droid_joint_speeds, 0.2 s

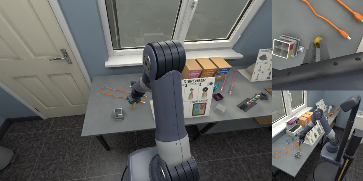R joints -12 42 103 18 19 -36, 504 120 96, 28 16 -95, 52 -85 1, 12. Torso joints 531. Base. Head -6 49. Camera 19 146 774, 66 -7 -75, -10 -99 0

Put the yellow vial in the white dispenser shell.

[-0.01, -0.40, -0.02, -0.32, 0.41, 0.35, 1.00, 0.000, 0.000, 0.000, 0.00, 0.00, 0.00]
